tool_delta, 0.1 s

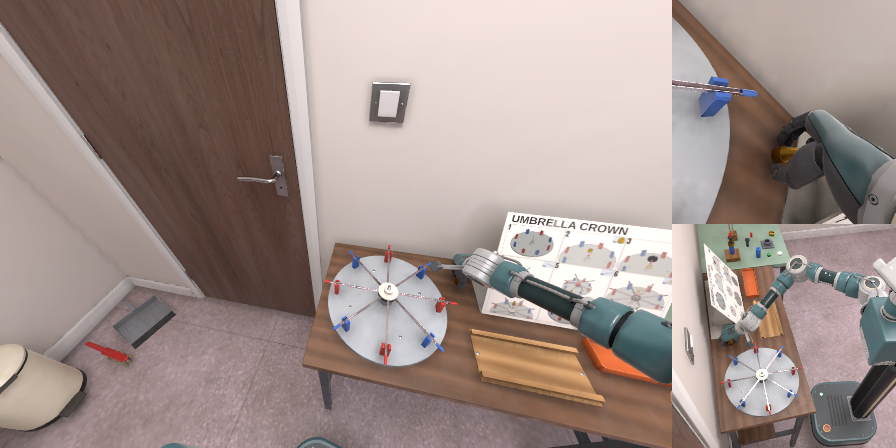R 396 621 420, 21 98 -4, 23 -1 97, 35, tips 15 22 124, 24 71 125, 6 72 125, -10 40 66, -22 39 60. Base. Camera 638, 0 67 74, 100 0 0

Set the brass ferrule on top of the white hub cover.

R500501500500500500501t500500500i500500500m500500500r500500500l501500499 B500500500
